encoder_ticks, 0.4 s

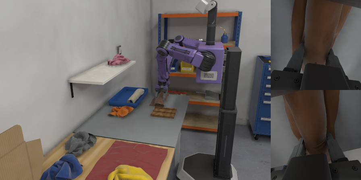R joints 107 35 41 116 -88 -56 8, 423 -161 34, 11 -1 -99, 99 0 11, 51. L joints 110 -6 42 98 -67 -47 16, 420 -23 34, 13 0 -99, -99 0 -13, 52. Torso joints 796. Base. Camera 57 1772 732, 29 -90 -32, -95 -30 -3
3267,2443,2509,3373,1043,1408,2142,51,3300,1981,2525,3163,1281,1514,2227,52,796,0,0,2048

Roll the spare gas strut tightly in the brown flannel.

3201,2414,2575,3188,1443,1267,1871,46,3161,2050,2615,2973,1595,1281,1957,46,796,0,0,2048
